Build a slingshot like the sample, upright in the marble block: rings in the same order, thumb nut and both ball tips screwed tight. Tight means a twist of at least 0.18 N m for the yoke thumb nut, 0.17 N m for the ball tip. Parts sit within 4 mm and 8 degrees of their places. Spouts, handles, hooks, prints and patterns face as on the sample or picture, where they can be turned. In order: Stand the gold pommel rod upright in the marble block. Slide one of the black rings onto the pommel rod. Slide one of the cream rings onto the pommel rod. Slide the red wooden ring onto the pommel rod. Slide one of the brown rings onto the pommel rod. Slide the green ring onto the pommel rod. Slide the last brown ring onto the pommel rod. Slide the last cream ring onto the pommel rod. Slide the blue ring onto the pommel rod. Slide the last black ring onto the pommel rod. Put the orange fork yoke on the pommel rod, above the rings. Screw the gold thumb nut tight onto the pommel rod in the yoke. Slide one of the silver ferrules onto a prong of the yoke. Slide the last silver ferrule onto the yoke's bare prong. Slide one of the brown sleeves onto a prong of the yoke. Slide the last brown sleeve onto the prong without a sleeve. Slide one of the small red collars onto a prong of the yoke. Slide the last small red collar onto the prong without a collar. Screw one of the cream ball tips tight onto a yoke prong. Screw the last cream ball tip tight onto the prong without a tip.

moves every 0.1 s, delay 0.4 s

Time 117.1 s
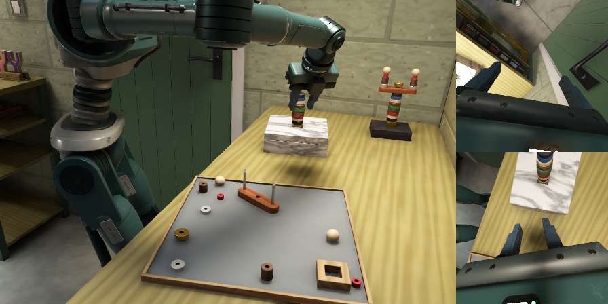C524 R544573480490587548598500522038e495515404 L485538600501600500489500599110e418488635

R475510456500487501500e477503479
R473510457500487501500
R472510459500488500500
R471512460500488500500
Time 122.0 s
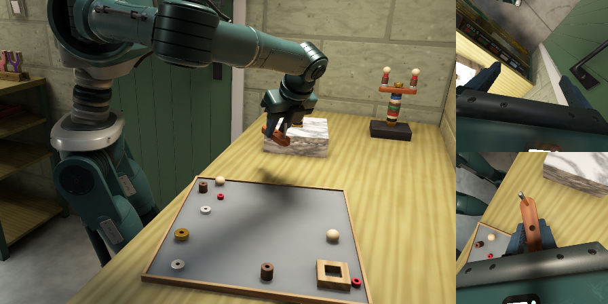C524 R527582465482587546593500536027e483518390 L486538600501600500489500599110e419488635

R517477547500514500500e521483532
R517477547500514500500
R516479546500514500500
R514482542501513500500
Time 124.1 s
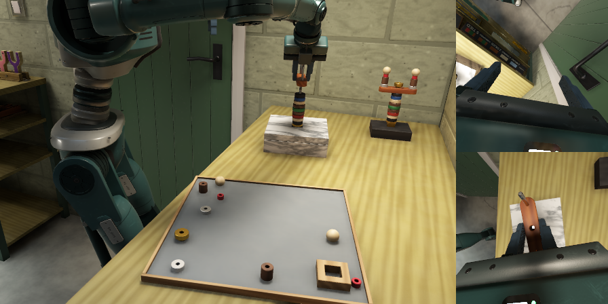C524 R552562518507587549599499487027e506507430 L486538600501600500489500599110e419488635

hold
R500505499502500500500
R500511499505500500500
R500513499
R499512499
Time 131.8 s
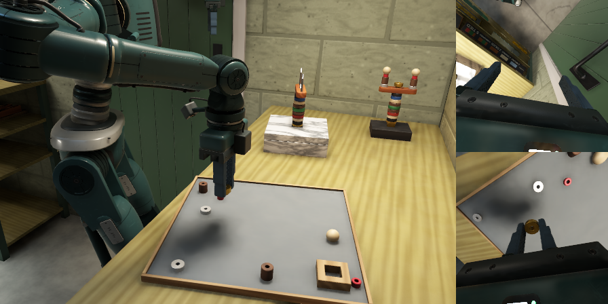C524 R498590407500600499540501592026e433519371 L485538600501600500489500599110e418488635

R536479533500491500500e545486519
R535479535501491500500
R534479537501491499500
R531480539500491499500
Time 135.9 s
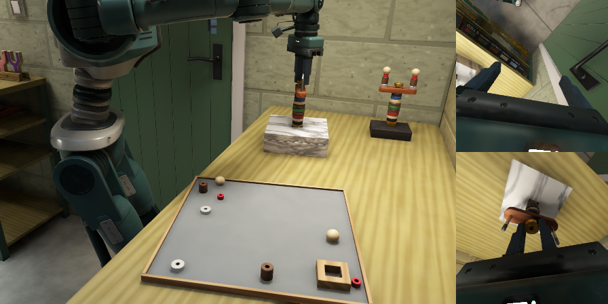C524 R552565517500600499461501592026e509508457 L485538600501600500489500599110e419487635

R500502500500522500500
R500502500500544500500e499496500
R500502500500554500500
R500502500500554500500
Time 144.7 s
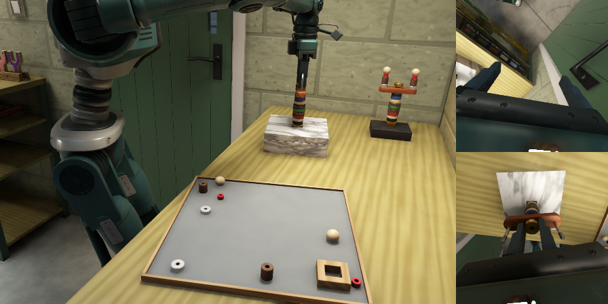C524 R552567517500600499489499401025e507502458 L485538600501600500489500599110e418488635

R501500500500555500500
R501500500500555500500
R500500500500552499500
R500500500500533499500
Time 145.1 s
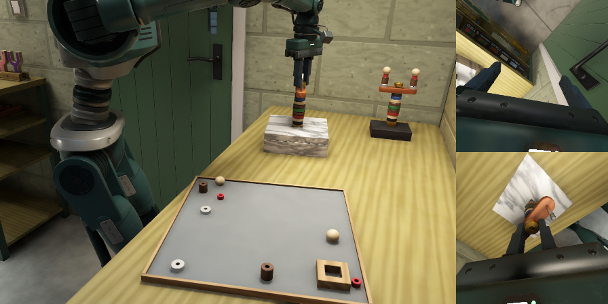C524 R552567517500600499418499442025e507500459 L485538600501600500489500599110e418488635

hold
R501500500500502500500
hold
hold
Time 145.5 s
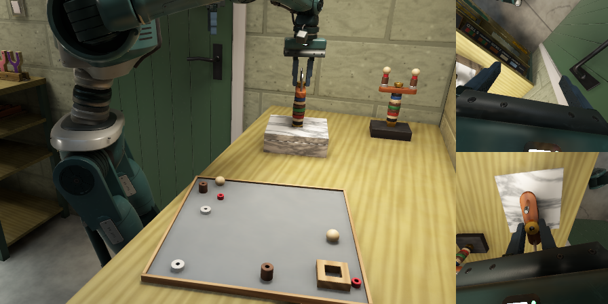C524 R552567517500600499401500514025e506498460 L485538600501600500489500599110e418488635

R500500500500500499510
R500500500500500499508
hold
hold
R500500500500496500500
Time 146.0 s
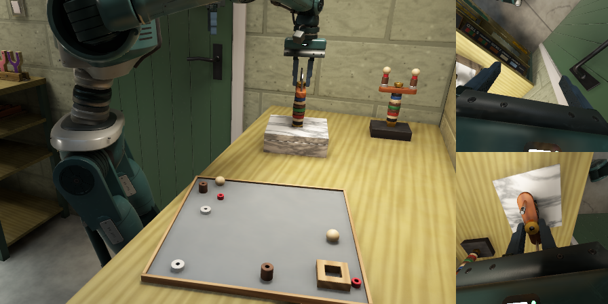C524 R552567517499600499402499519025e506497461 L485538600501600500489500599110e418488635

R500500500500477500500
R500500500500456500500
R500500500500446500500
R500500500500445500500
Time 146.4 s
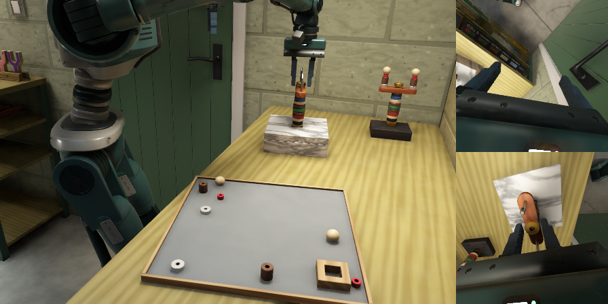C524 R552567517500600499402500519033e506497460 L485538600501600500489500599110e418488635

R500501500500444500500
R500500500500444500500
R500500500500444500500e500501499
R500500500500444500500
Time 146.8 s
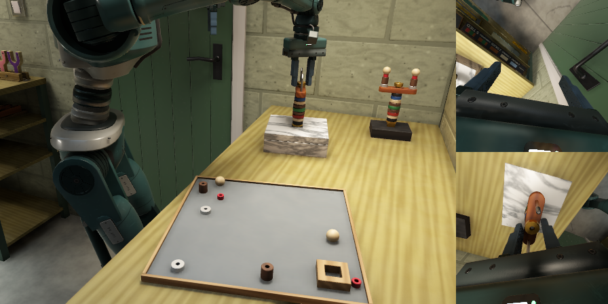C524 R552566517500600499406500466033e507499459 L485538600501600500489500599110e418488635

R500500500500444500500
R500500500500444500500
R501500500500444499500
R501500500500444499500
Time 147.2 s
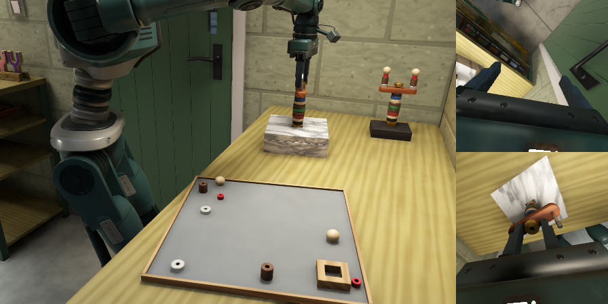C524 R552567517500600499462499408033e507501458 L485538600501600500489500599110e418488635

R500500500500444500500
R499500500500444500500
R500500500500444500500
R500500500500444500500
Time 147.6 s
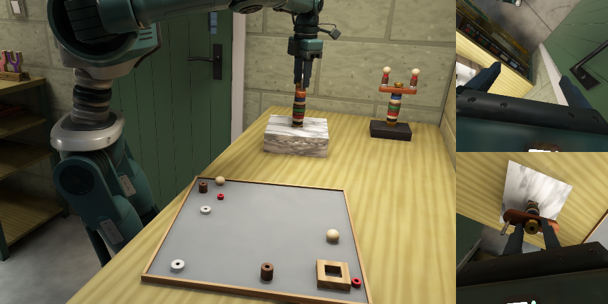C524 R552566517500600499544499410033e508503458 L486538600501600500489500599110e418488635

R500500500500444500500
R500500500500444500500
R500500500500444500500
R500500500500444500500
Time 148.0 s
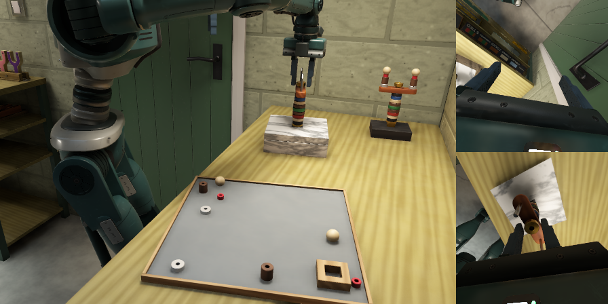C524 R552566517500600499596500471033e508505457 L485538600501600500489500599110e418488635

R500501500500444500500
R500501500500445500500e499499499
R500500500500445500500
R500499500500444499500
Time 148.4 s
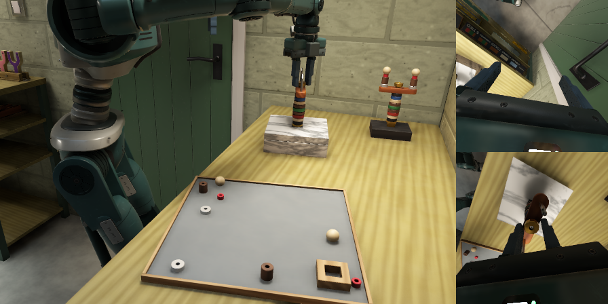C524 R552566517500600499585500552033e508507457 L485538600501600500489500599110e418488635

R500500500500444499500
R500500500500448500467
R500500500499467500500
hold
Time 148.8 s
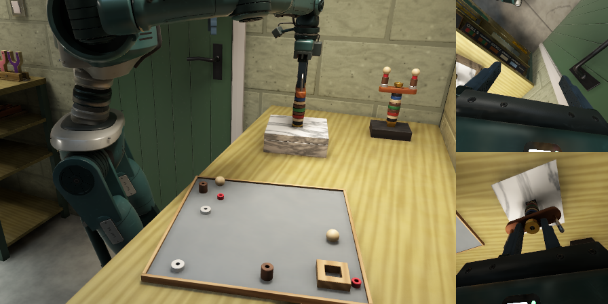C524 R552567517500600499519501598033e508507457 L485538600501600500489500599110e418488635

R500500500500498500500
R500500500500504500500
R500500500500524500500
R500500500500544500500
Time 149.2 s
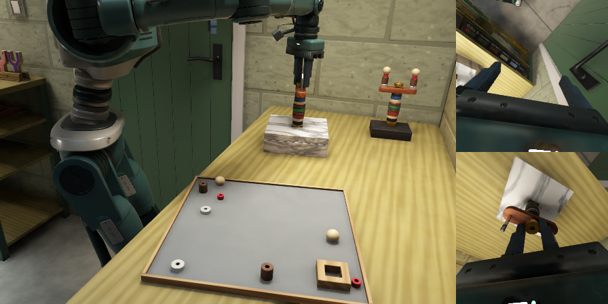C524 R552567517500600499451501587026e509508457 L485538600501600500489500599110e418488635

R500500500500553500500
R500500500500555500500
R500500500500556500500
R500500500500556500500
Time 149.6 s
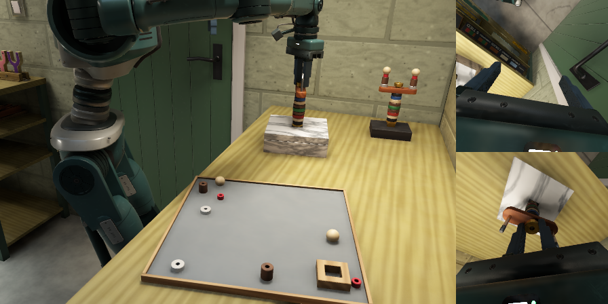C524 R552567517500600499463501593025e509508457 L485538600501600500489500599110e418488635

R500500500500556500500
R500500500500556500500e499494501
R500500500500556499500
R500500500500556499500
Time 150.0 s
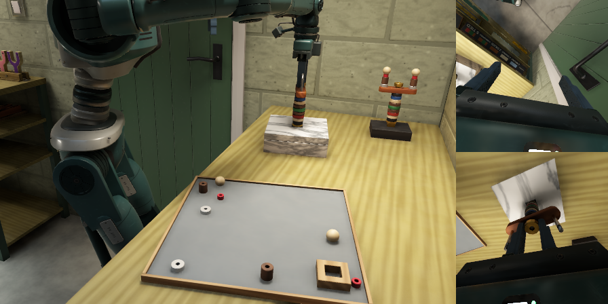C524 R552567517500600499542501591025e508508457 L485538600501600500489500599110e418488635

R501500500500557500500
R501500500501556500500
R500500500500556499500
R500500500500556499500
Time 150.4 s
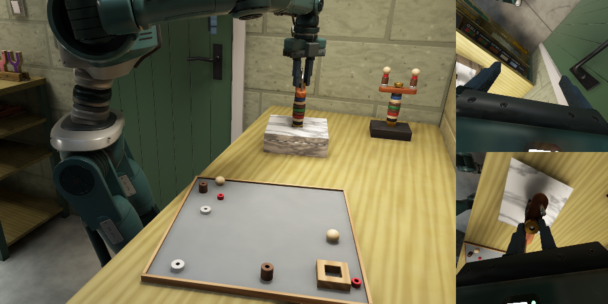C524 R552567517500600499595500530025e508506458 L485538600501600500489500599110e418488635

R501500500500556499500
R501500500500555500500
R501500500500556500500
R501500500500557500500e498492502
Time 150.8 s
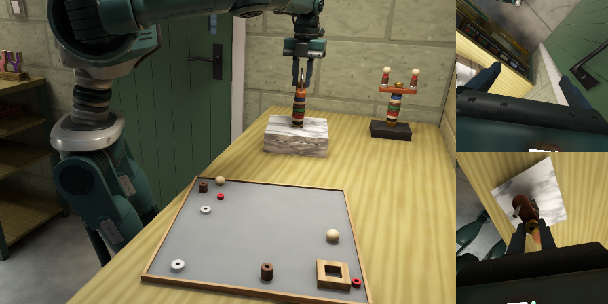C524 R552567517500600499586500449025e508505458 L485538600501600500489500599110e418488635

R500500500500556500500
R500500500499556500500
R500500500500556500500
R500500500500556500500
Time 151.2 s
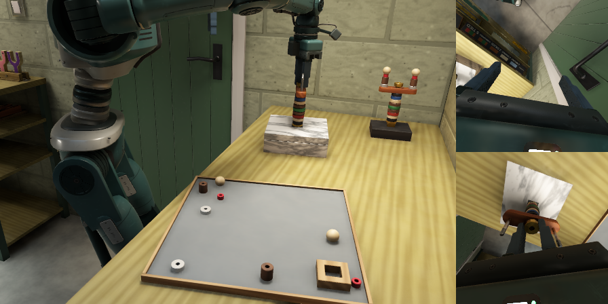C524 R552567517500600500520500402025e508503458 L485538600501600500489500599110e418488635

R500500500500556500500
R500500500500556500500
R500500500500556500500
R500500500500552500500
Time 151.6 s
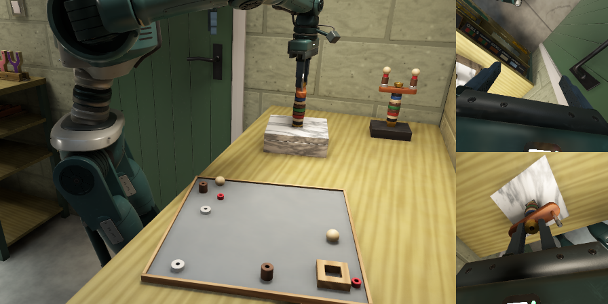C524 R552567517500600499441499419025e507500459 L485538600501600500489500599110e418488635

R500500500500533500500
hold
R501500500500502500500
hold
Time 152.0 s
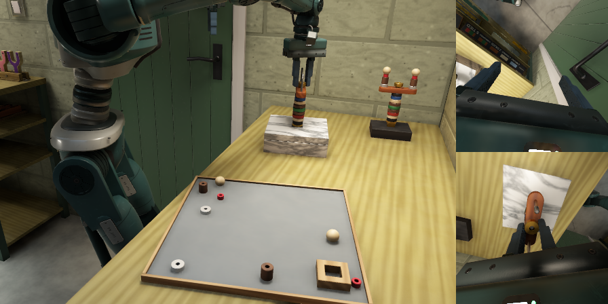C524 R552567517500600499401500490025e506498460 L485538600501600500489500599110e418488635

hold
R500500500500500499510
R500500500500500499508
hold
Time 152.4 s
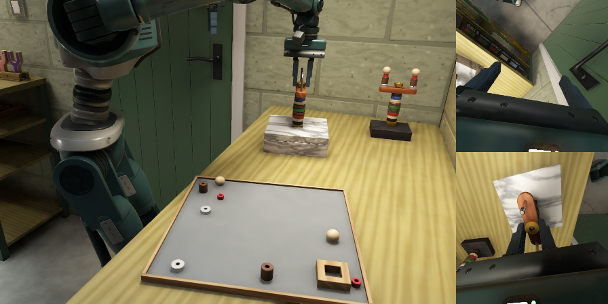C524 R552567517499600499402500519025e506498461 L485538600501600500489500599110e418488635

hold
R500500500500496500500
R500500500500477500500
R500500500500456500500
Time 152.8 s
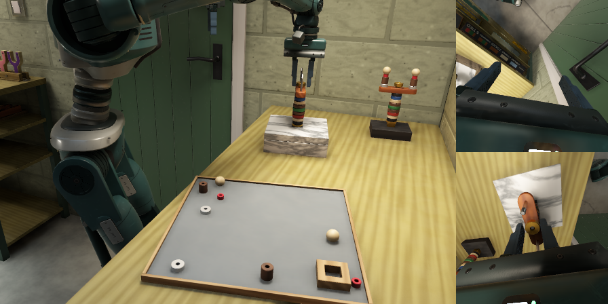C524 R552567517500600499402500519035e506498460 L485538600501600500489500599110e418488635

R500500500500446500500
R500500500500445500500
R500500500500444500500
R500500500500444500500
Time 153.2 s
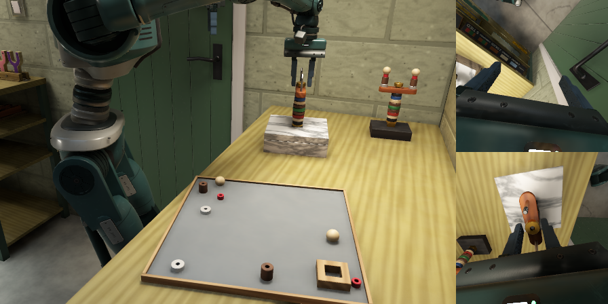C524 R552567517500600499400500505033e506498460 L485538600501600500489500599110e418488635

R500500500500443500500
R500500500500444500500e500501499
R500500500500444500500
R500500500500444500500
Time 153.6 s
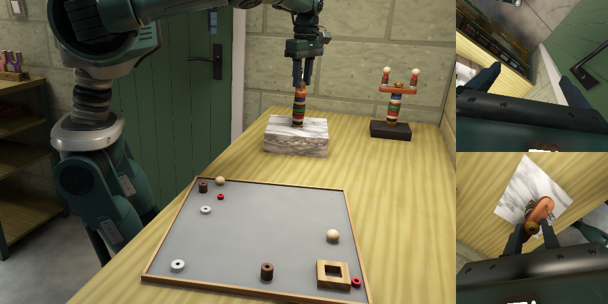C524 R552567517500600499428500431033e507501459 L485538600501600500489500599110e418488635

R500501500500444500500
R500500500500445500500
R500500500500444499500
R500500500500443499500
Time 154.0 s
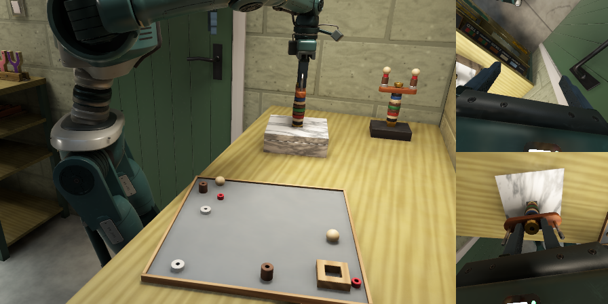C524 R552567517500600499503500400033e507502458 L485538600501600500489500599110e418488635

R500500500500444500500
R500500500500444500500
R500500500500445500500
R500500500500444500500
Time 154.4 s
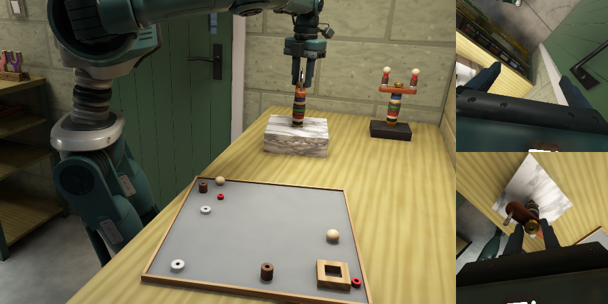C524 R552567517500600499576499435033e508504458 L485538600501600500489500599110e418488635

R500500500500444500500
R500500500500443500500
R500501500499444500500
R500500500500445500500
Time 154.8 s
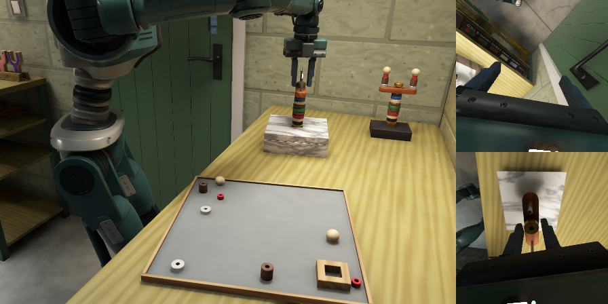C524 R552567517500600500599500513033e508506457 L485538600501600500489500599110e418488635

R499500501500444500500e500499501
R500500500500443500500
R500500500500443500500
R500500500500448500500
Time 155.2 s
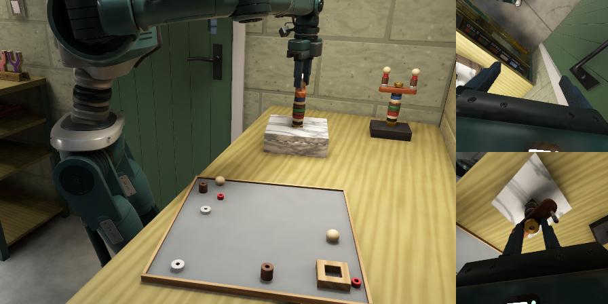C524 R552567517500600499557501582033e508508457 L485538600501600500489500599110e418488635

R500500500500468500500
R500500500500488500500
hold
hold
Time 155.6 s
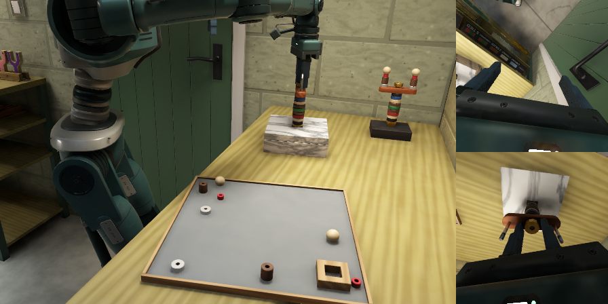C524 R552567517500600499477501597033e509508457 L485538600501600500489500599110e418488635

R500500500500500500467
hold
hold
hold
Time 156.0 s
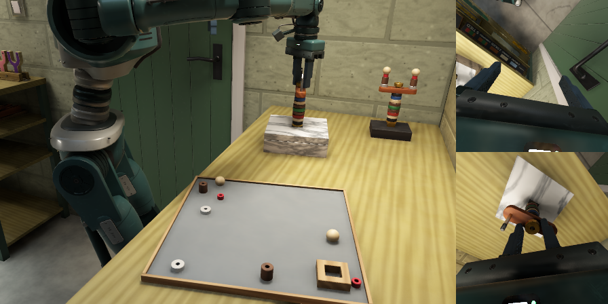C524 R552567517500600499450501586033e509509457 L485538600501600500489500599110e418488635

R500500500500504500500
R500500500500524500500
R500500500500544500500
R500500500500554500500
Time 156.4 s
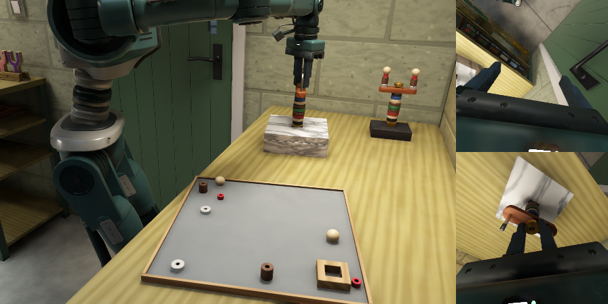C524 R552567517500600499449501586025e509509457 L485538600501600500489500599110e418488635

R500500500500556500500
R500500500500556500500
R500500500500554500500
R500500500500545500500
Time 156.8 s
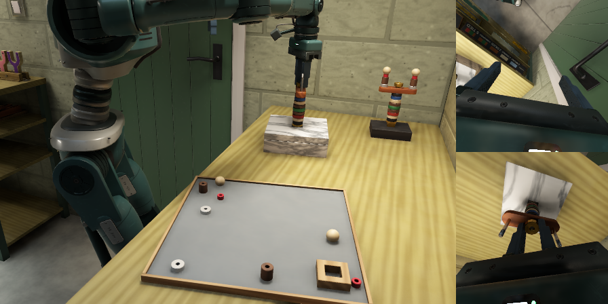C524 R552567517500600499481501598025e509509457 L485538600501600500489500599110e418488635

R501500500500535500500
R501500500500531500500e499495501
R500500500500530500500
R500500500500529499500
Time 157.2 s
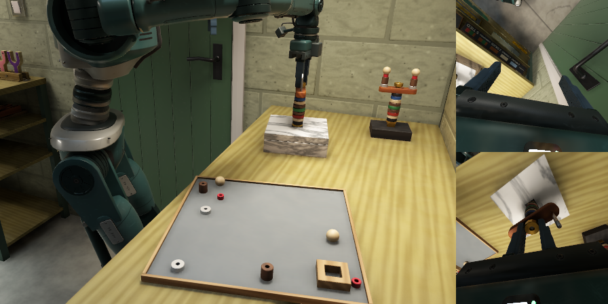C524 R552567517500600499560501580025e508508457 L485538600501600500489500599110e418488635

R500500500500529499500
R500500500500529500500
R501500500500529500500
R500500500500529500500
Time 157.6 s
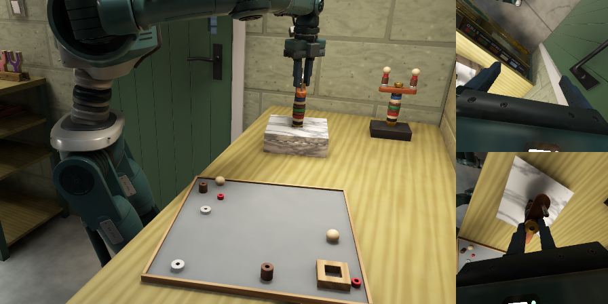C524 R552567517500600499590501543024e508506457 L485538600501600500489500599110e418488635

R500500500500529500500
R500500500500529500500
R500500500500529500500
R500500500500530499500
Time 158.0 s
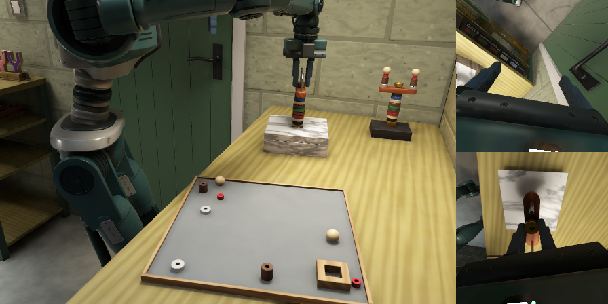C524 R552567517500600499600500501024e508506458 L485538600501600500489500599110e418488635

R500500500500529499500
R501500500500529500500
R501500500500529500500
R501500500500530500500
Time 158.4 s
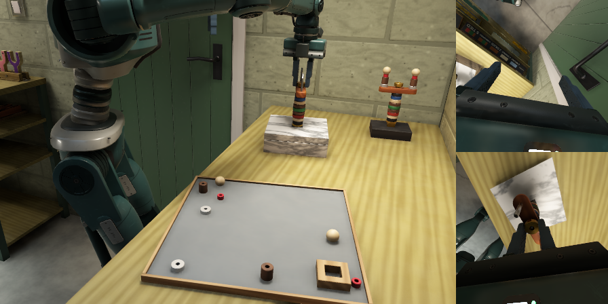C524 R552567517500600499591500458024e508505458 L485538600501600500489500599110e418488635

R501500500500530499500
R501500500500529499500
R500500500500529499500
R500500500500529500500
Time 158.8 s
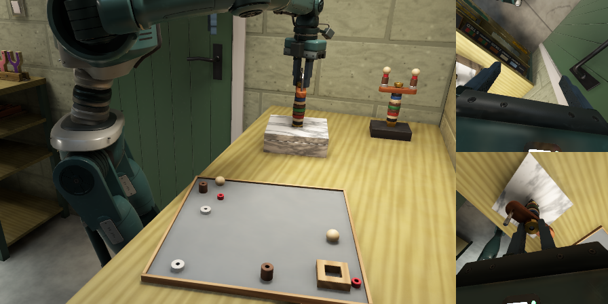C524 R552567517500600499564500424024e508504458 L485538600501600500489500599110e418488635

R501500500500529500500
R501499500500529500500e499494503
R500499500500530500500
R500499500500529499500
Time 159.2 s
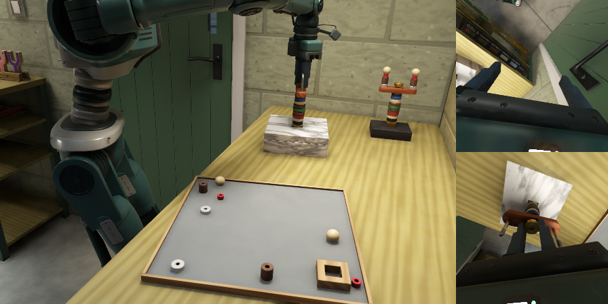C524 R552567517500600499526499403024e508504458 L485538600501600500489500599110e418488635

R500499500500529499500
R501499500500529500500
R501499500500530500500
R500499500500530500500
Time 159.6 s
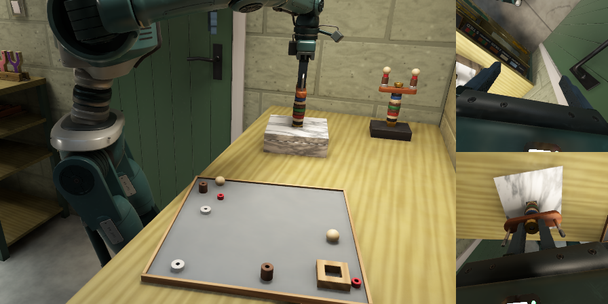C524 R552567517499600499482499402024e507502459 L486538600501600500489500599110e418488635

R500499500500529500500
R500499500500529500500
R500499501500529500500
R500499501500529499500
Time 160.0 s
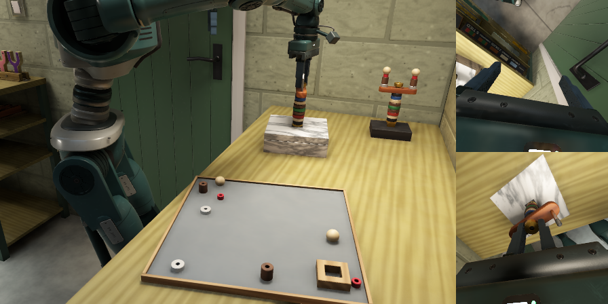C524 R552567517499600499442499419024e507501459 L486538600501600500489500599110e418488635

R500499500500528499500
R500500500500495500500
hold
hold
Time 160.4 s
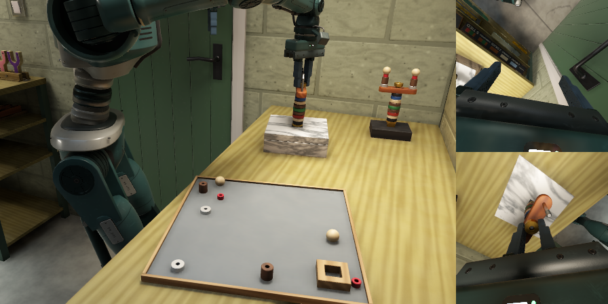C524 R552567517499600499413499451024e507500459 L486538600501600500489500599110e418488635

hold
hold
R500500500500516500500
R500500500500530500500
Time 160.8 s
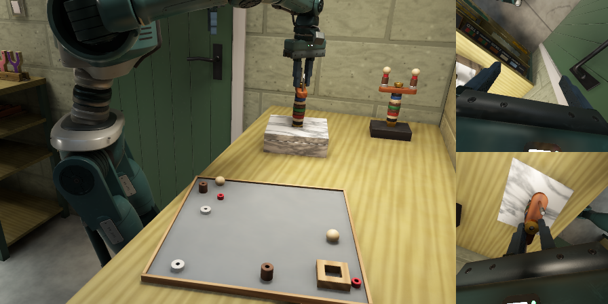C524 R552567517500600499410499457024e507500460 L485538600501600500489500599110e418488635

R500500500500523500500
hold
hold
hold
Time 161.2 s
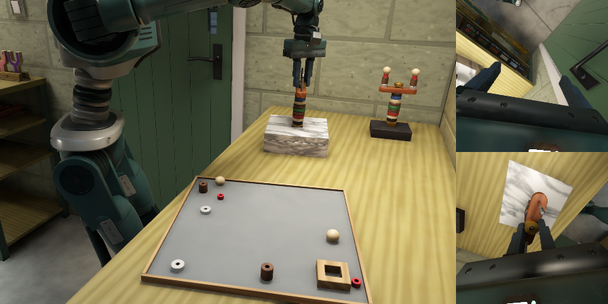C524 R552567517500600499404499471024e507500460 L485538600501600500489500599110e418488635

hold
hold
R500500499
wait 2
R501500499500510500500
R501500499500519500500
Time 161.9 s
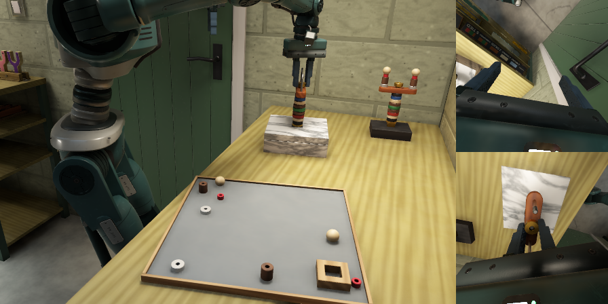C524 R552567517500600499401500484024e507499460 L485538600501600500489500599110e418488635

R501500499500515500500
hold
hold
R500500500500502500511
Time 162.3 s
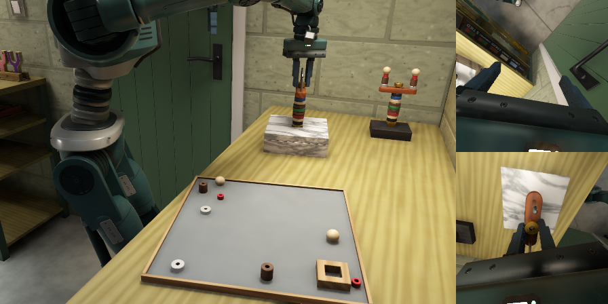C524 R552567517500600499401500489024e507499460 L485538600501600500489500599110e418488635

hold
hold
R500500500
hold
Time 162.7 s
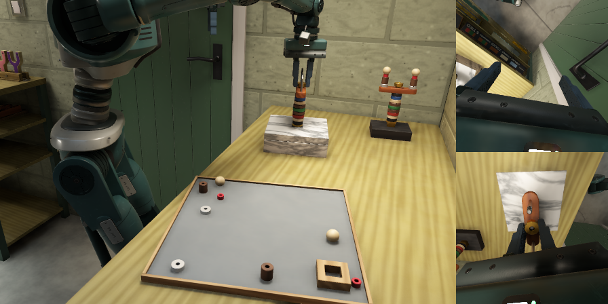C524 R552567517500600499400500501024e507499460 L485538600501600500489500599110e418488635

hold
hold
hold
R499500501
hold
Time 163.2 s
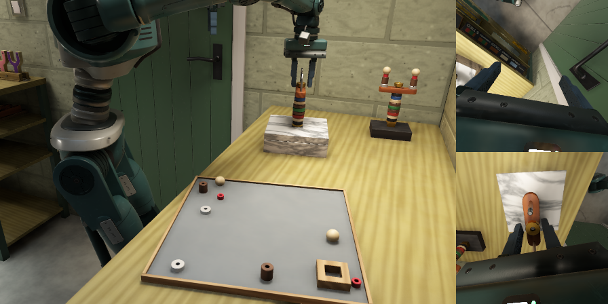C524 R552567517500600499400500502035e507499460 L485538600501600500489500599110e419488635

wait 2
R500488500
R500475498500498500500
R501469486500487500500
R501472473500474500500
R502479465500466500500
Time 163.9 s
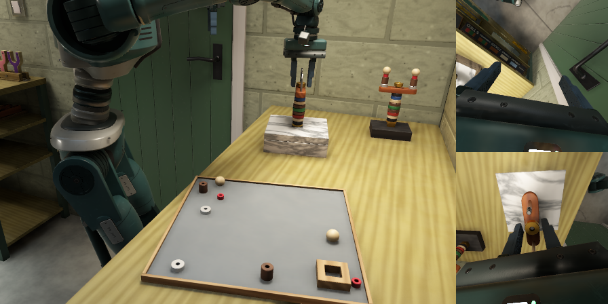C524 R552567517500600499400500502035e507499460 L485538600501600500489500599110e418488635

R501488462500463500500
R500494461500462500500
R500497461499461500500
R500499461499461500500
